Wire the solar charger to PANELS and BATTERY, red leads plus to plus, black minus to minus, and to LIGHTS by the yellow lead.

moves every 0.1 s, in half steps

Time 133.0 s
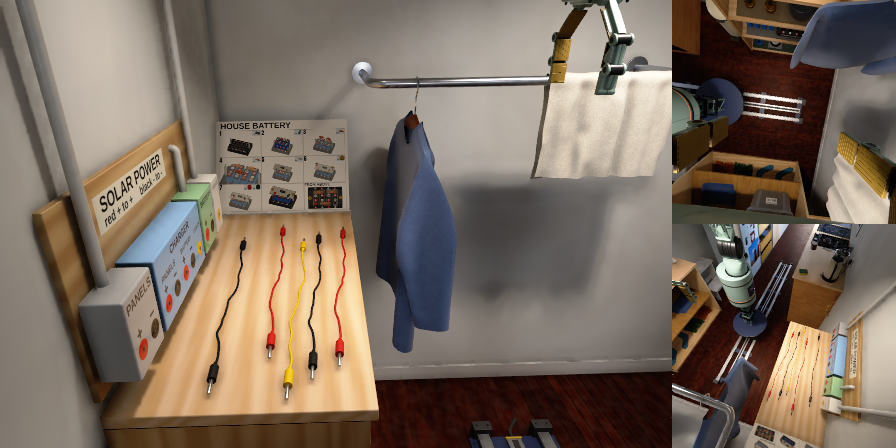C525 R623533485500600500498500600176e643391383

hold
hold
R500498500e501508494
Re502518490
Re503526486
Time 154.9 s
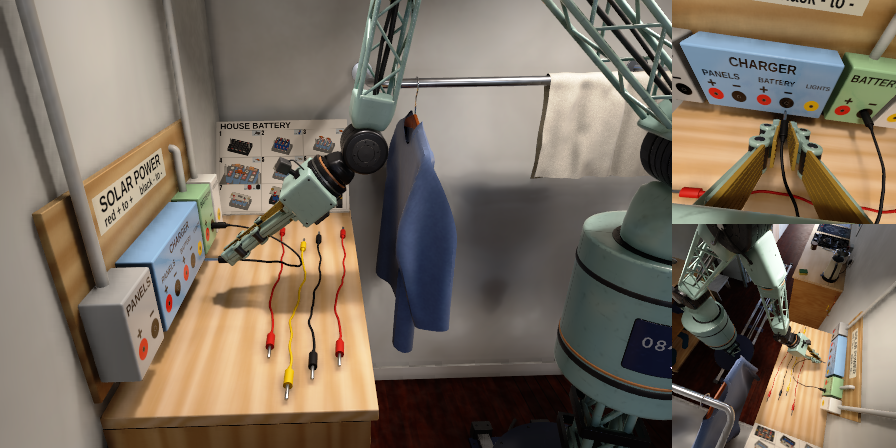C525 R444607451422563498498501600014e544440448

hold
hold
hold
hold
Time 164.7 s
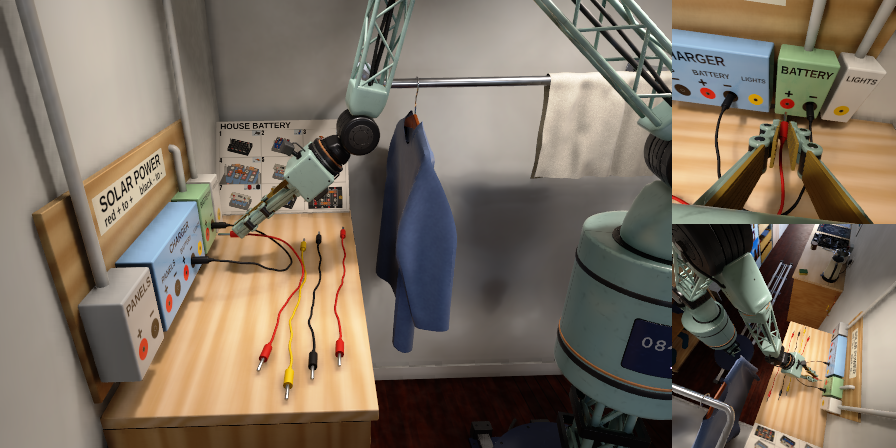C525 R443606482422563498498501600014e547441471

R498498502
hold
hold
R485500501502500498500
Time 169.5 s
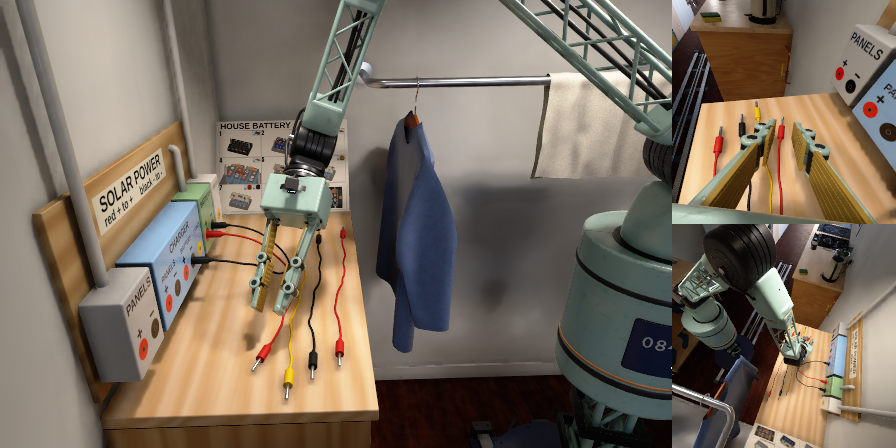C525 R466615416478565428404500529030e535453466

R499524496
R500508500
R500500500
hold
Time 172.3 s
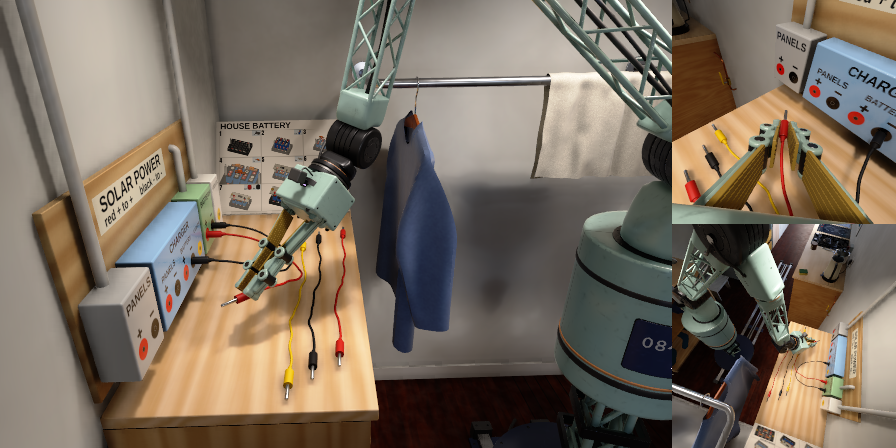C525 R457608423441564451437501578014e544442458

R481490541502554500500
R479490540502554500500
R479490540504552501500
R475492540504552501500
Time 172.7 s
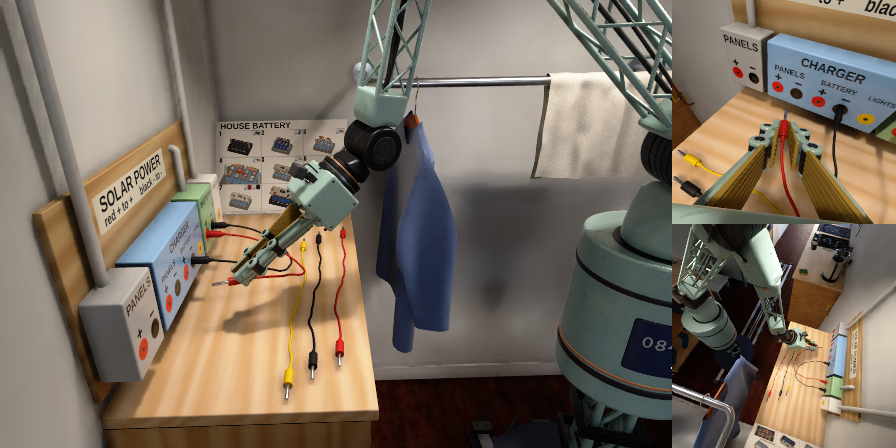C525 R453605431427563475469502595014e546438449

R471496539504552499500
R464500533504546499500
R461508518504530501500
R466514507
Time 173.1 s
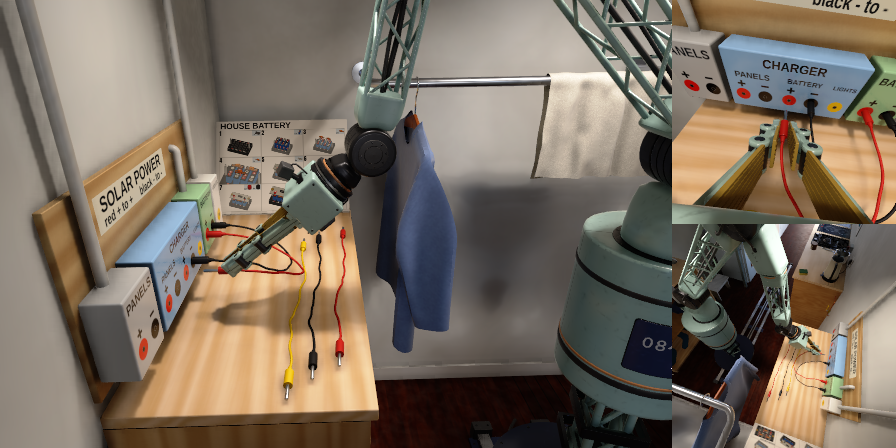C525 R446605438423564497497501600014e545438440

R478510499
R492504498
hold
hold
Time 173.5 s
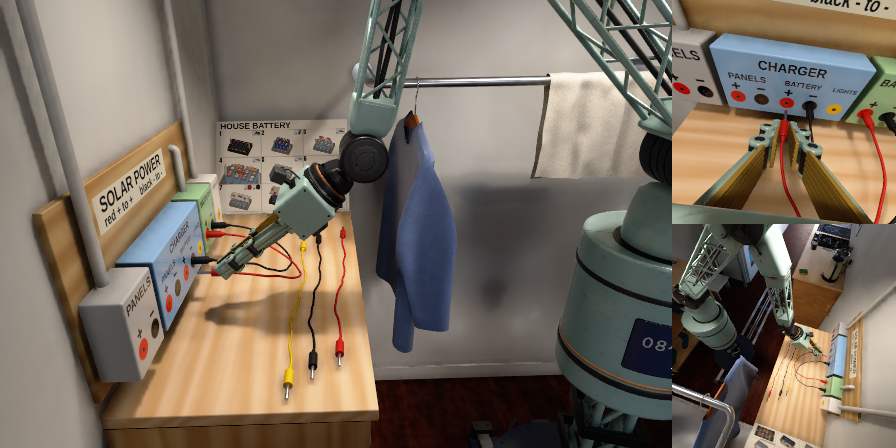C525 R444607438423564499499500600014e544440438

hold
hold
hold
R485498501500498498500
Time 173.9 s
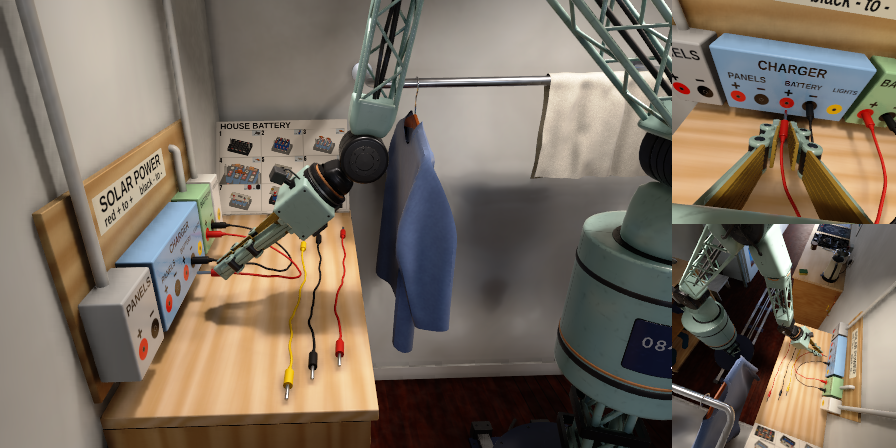C525 R444607438423564499499500600014e543440438

R473498500
R469500501498498498500
R474498498
R478498499
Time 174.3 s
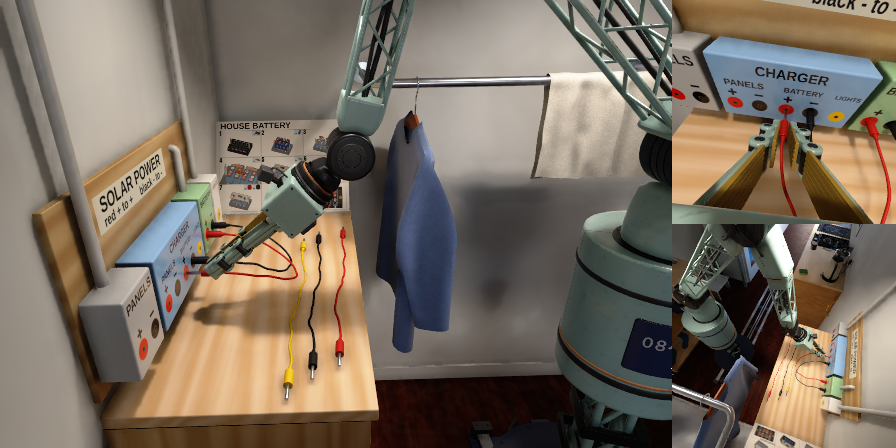C525 R438606438424565498497500600014e543441439

R478500499
R477500501
R480500500500500502500
R478498499499500504500
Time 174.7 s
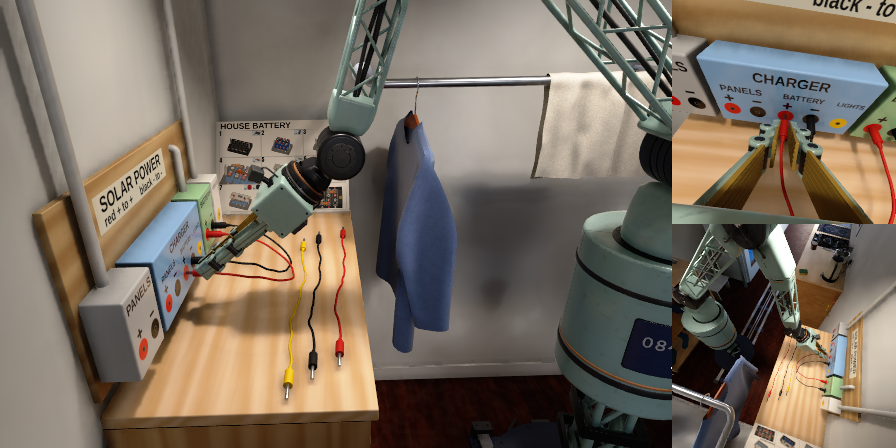C525 R434607438424565498497500600014e542442439

R476498499
R471500500501500504500
R471500500
R473500500
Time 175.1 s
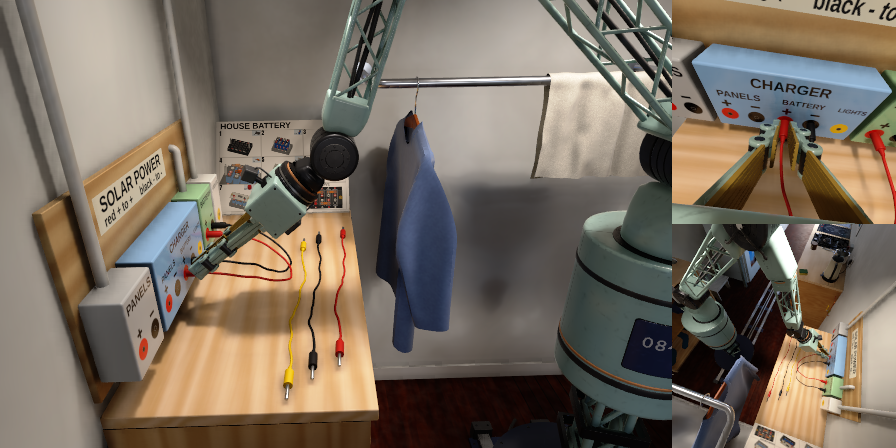C525 R431606438424564498497500600014e541443439

R476500499
hold
hold
hold
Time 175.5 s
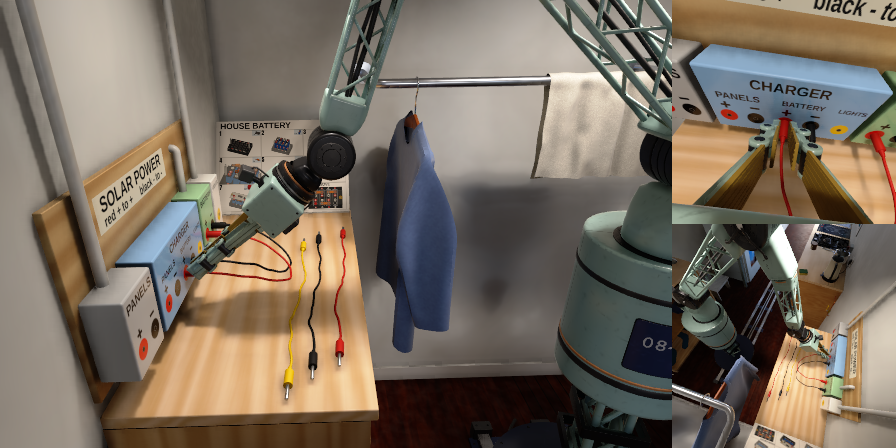C525 R431606438424565498498500600014e541443439

R488500499499498504500
R498500502500500502516
R500500500
hold
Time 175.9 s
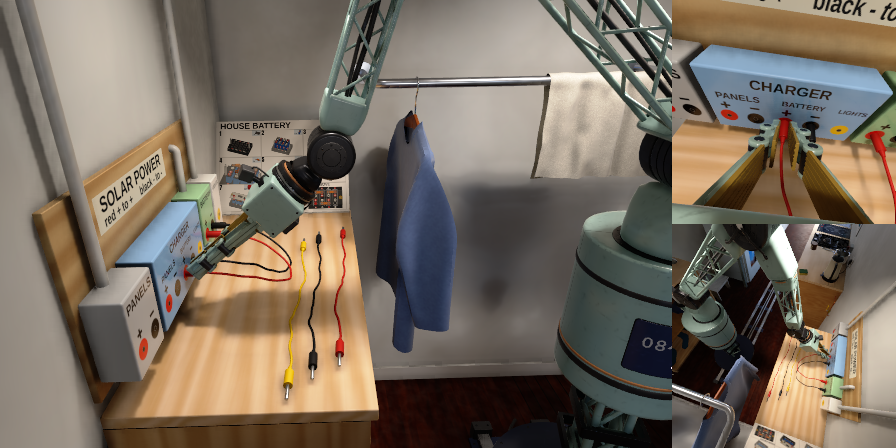C525 R430606438424565498498500600020e541443439

hold
R502500500
R514488501
R530476503500502500500
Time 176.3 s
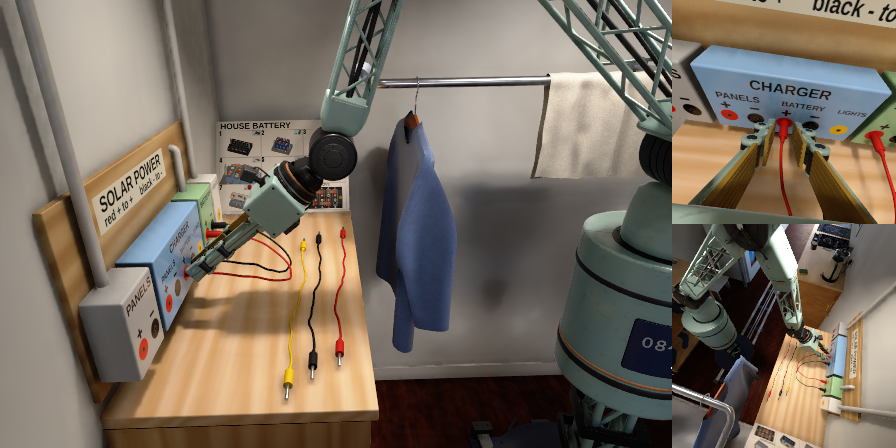C525 R431606438423564498498500600030e542442439

R551468517500514500500
R560468536500528500500
R558480552500540500500
R549490558500546498500
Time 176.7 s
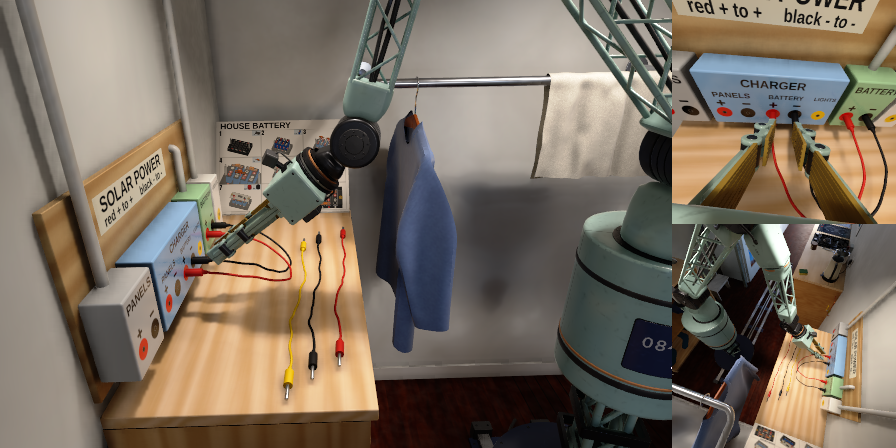C525 R442599444424564510514501599030e549435436

R542500562503550497500
R540500562503552497500
R541502564502554498500
R539504564502556498500
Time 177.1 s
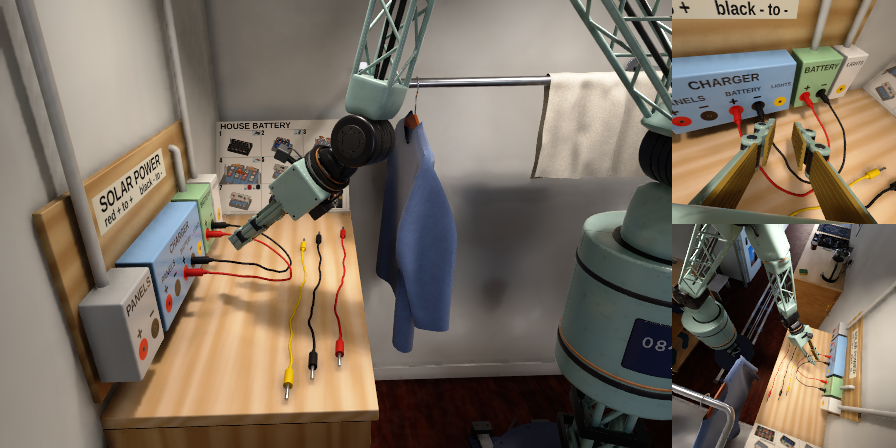C525 R451599457432565534546502589030e550434431

R541502564504558499500
R544502569505560497500
R546504571503560497500
R546504571503560497500
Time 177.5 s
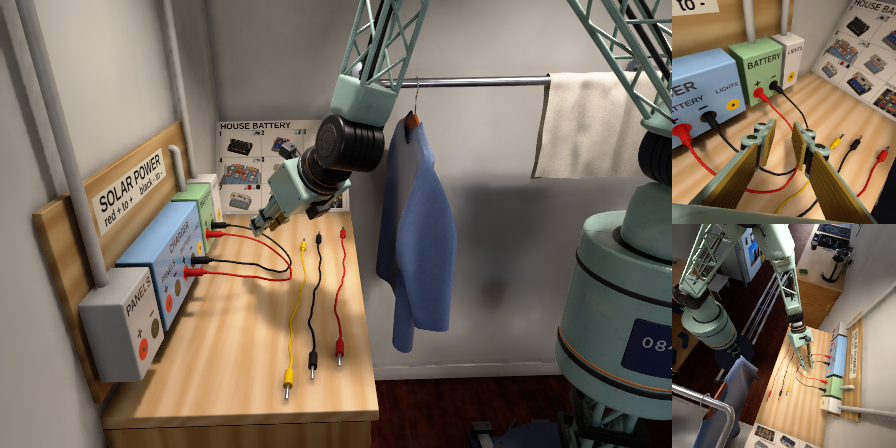C525 R459600471451565557576501564030e548436427

R546504570502560498500
R546506570502562498500
R546512571502562498500
R544526569502558498500
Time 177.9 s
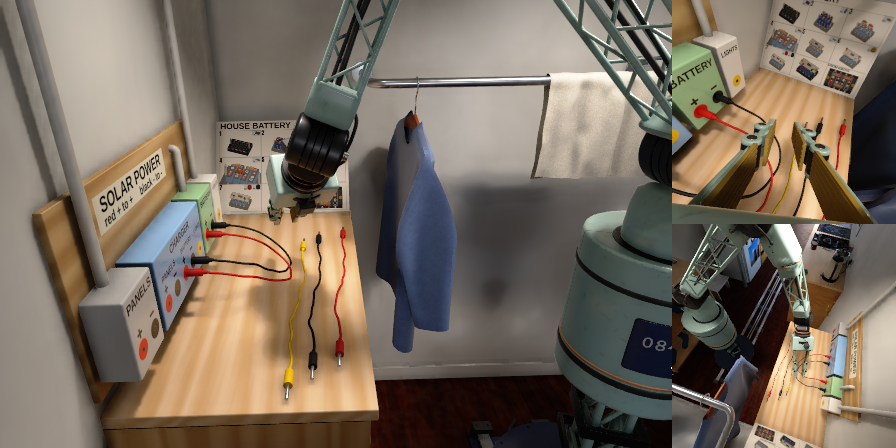C525 R469601486478566572596501528030e543441429

R541542566502552498500
R528562551502536498500
R512572529502518498500
R503564513502506498500
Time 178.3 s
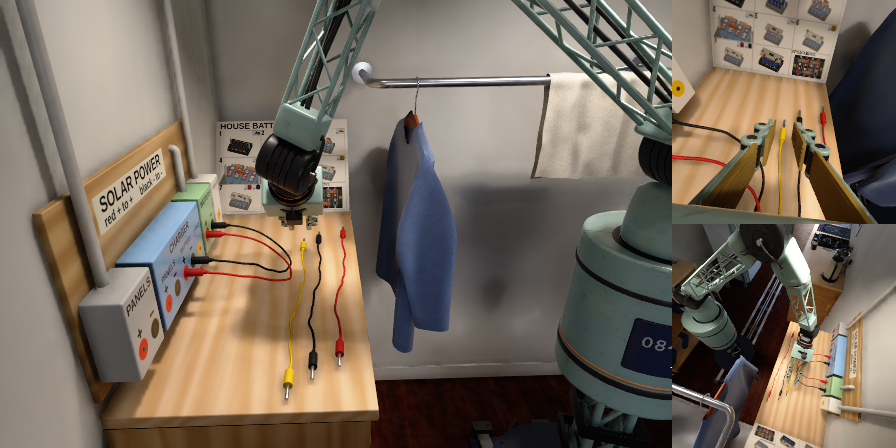C525 R474612496499566575600500502030e532453434

R503544507
R501522504
hold
hold
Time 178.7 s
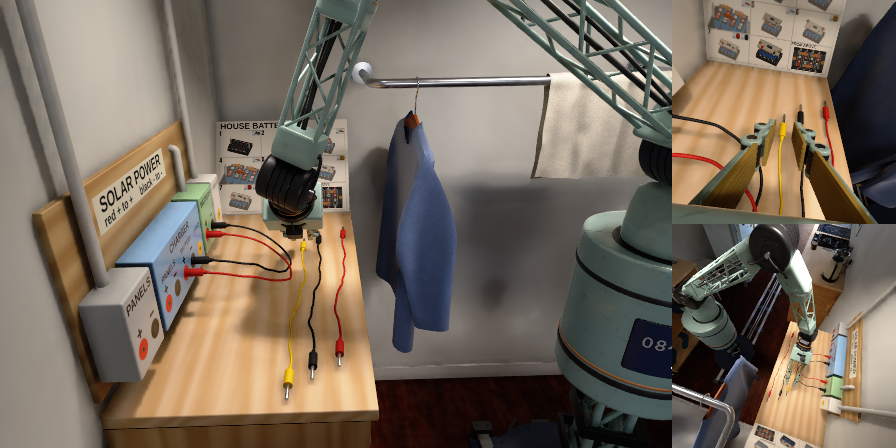C525 R475618497499565576600499501030e528458434

R499512506498500502500
R499528514
R499544524
R498550528500500502500
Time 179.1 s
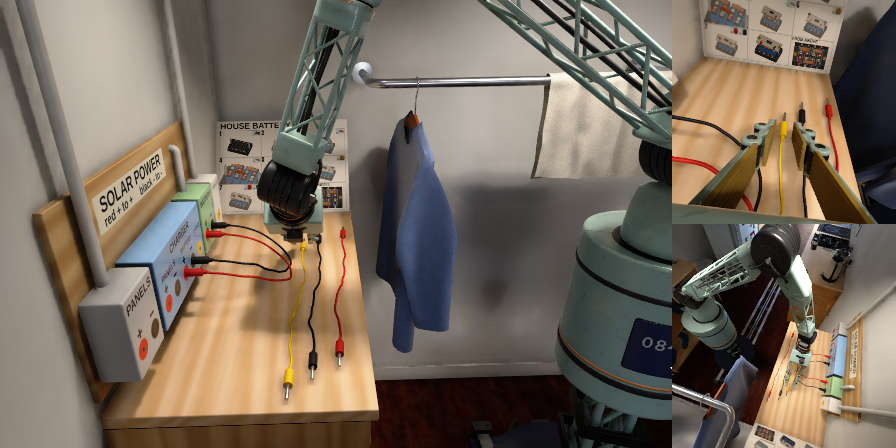C525 R474623500499566575600500501030e526461436

R499542524
R500528516500500502469
R501510506
R500504502
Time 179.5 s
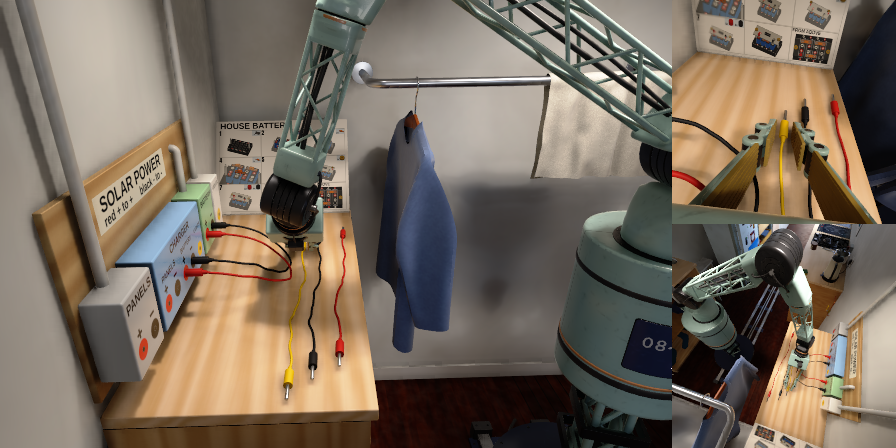C525 R475629504499566576600501500022e523466439

hold
hold
hold
R498500500
R498484500
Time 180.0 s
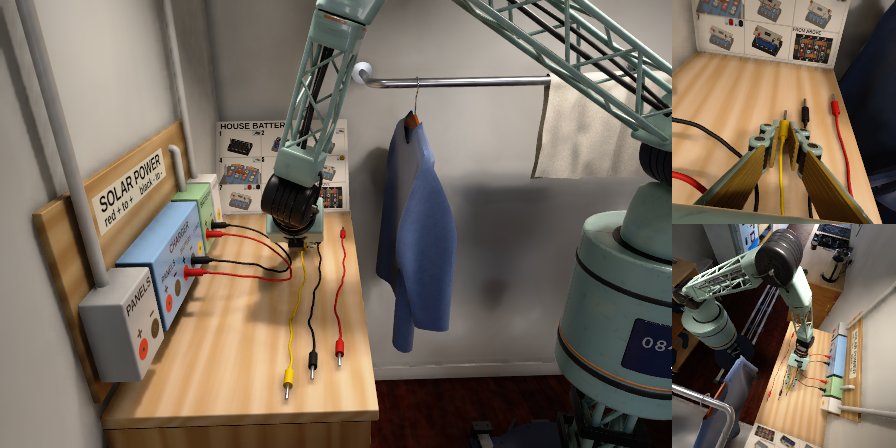C525 R474629504499566575600501501014e523466439

R498460500500498500500
R496428501500490500500
R489412504500480500500
R480426508500464500500
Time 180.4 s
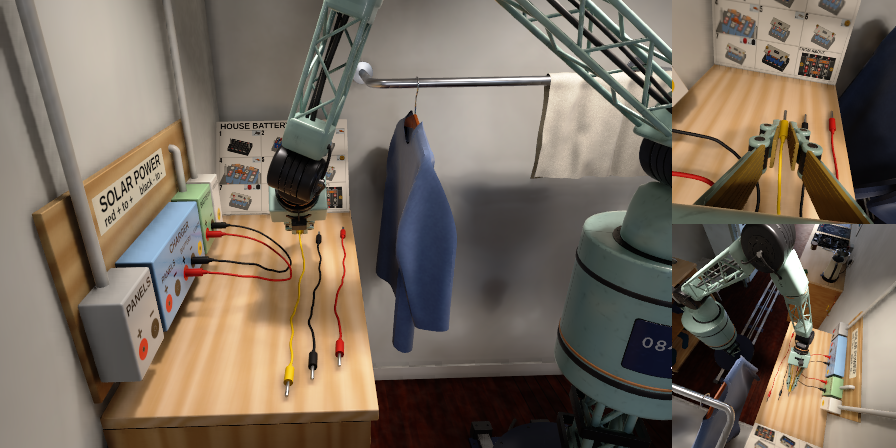C525 R472614504491566575599501511014e530455440

R471452512500452500500
R469476512502448500500
R473486510502450500500
R474490509500452502500
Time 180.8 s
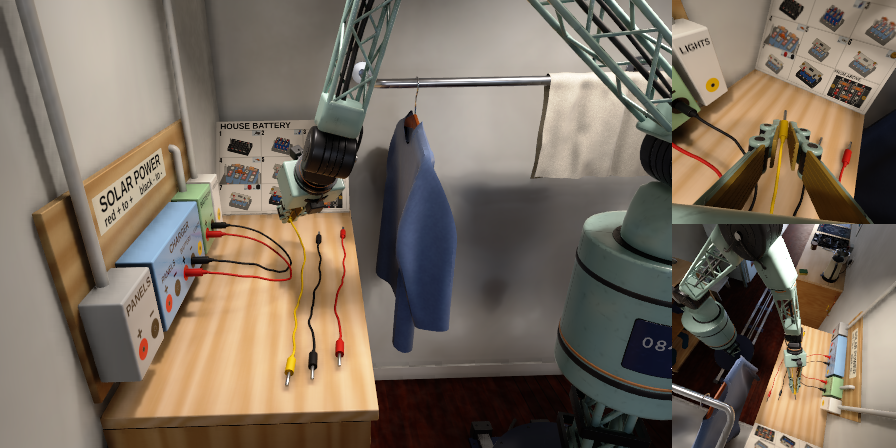C525 R467609506466565568589500545014e539445445

R476494509498452502500
R476492509498454502500
R476492507498454502500
R476494509500456502500
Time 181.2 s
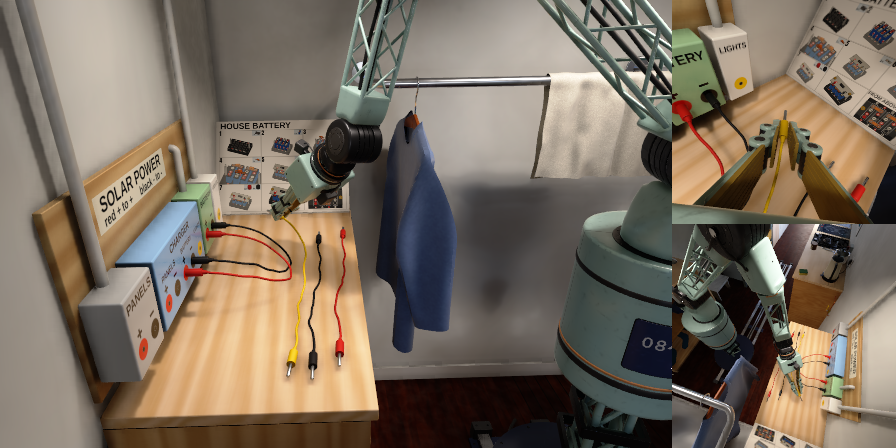C525 R461608508446565554571500571014e544441455

R476492509500456502500
R474492509498456502500
R476492507498456500500
R478494507498456502500
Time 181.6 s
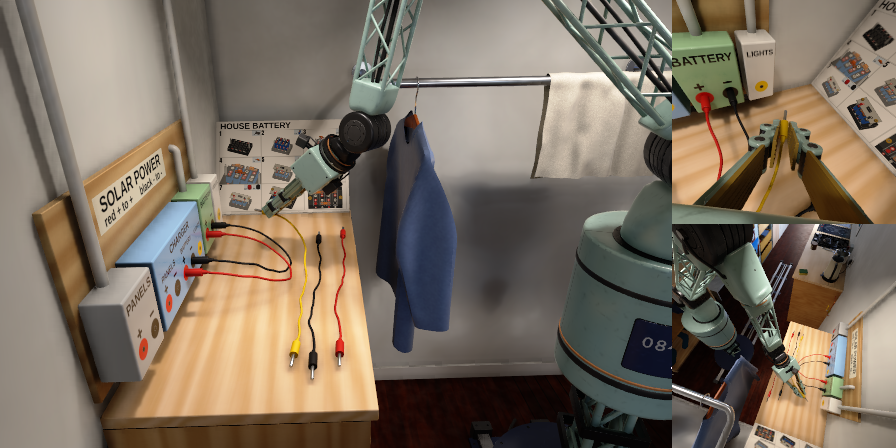C525 R456606509433565536547499588014e549439467

R477494509498456502500
R477494509498458502500
R478494507498458502500
R472496508498460502500
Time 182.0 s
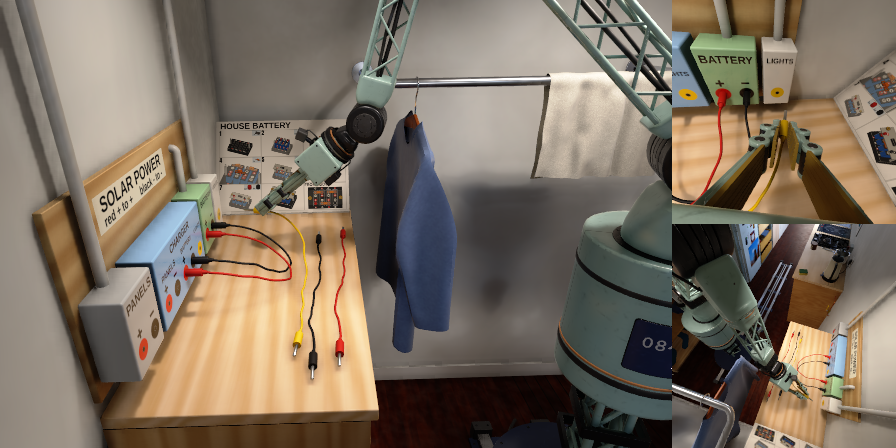C525 R452604511426565516520499598014e553439480

R469500510496460501500
R465504509498464502500
R464510504498476502500
R465514502498488502500
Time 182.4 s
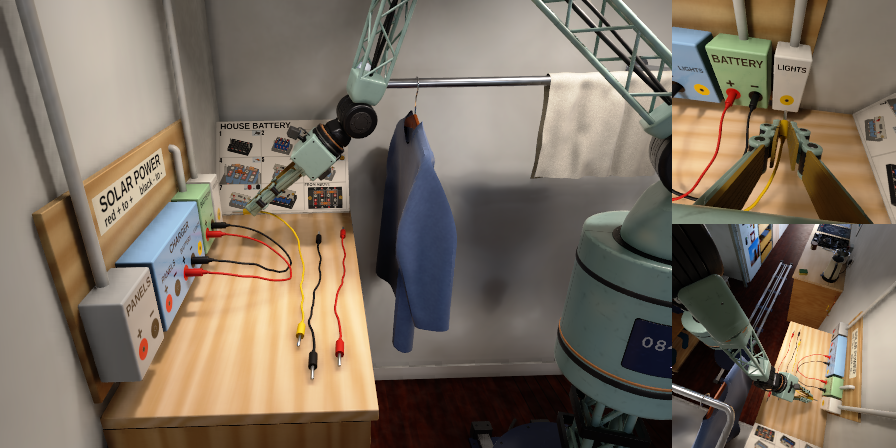C525 R445605512424565499499501600014e554442490

R477510501
hold
hold
R500500500
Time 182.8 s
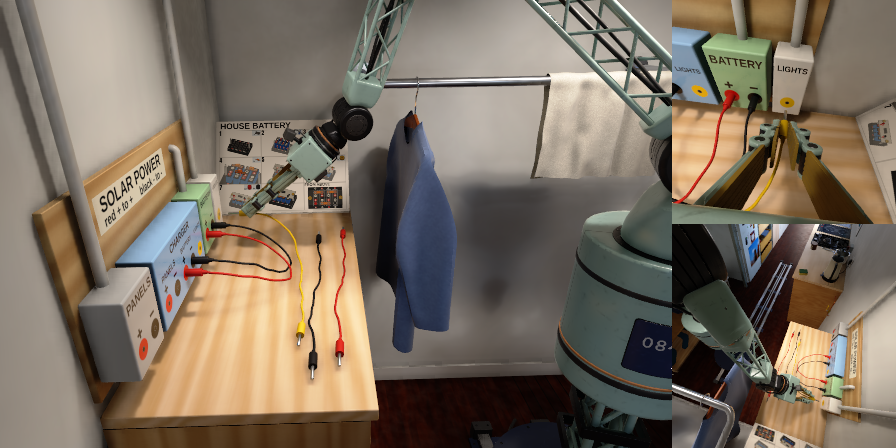C525 R443606512424565498499501600014e552444491

hold
hold
R484500500502502500500
R471500502
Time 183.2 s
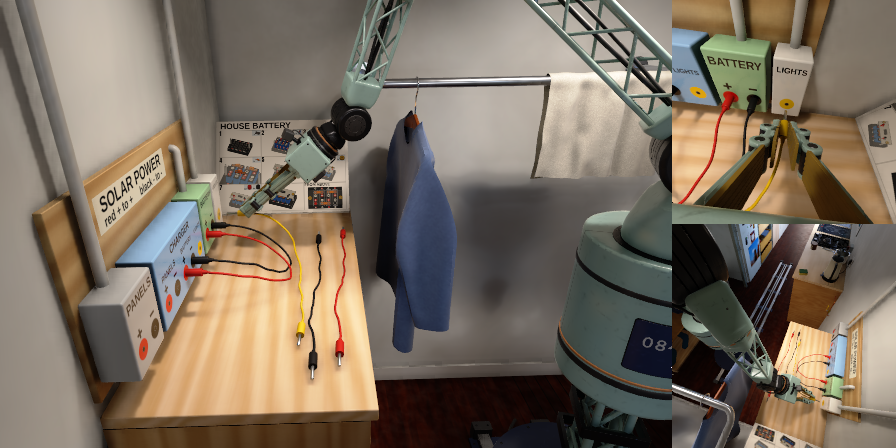C525 R441606512424565499499501600014e551445490

R467502501502502498500
R473498500
R476498499
R478500499
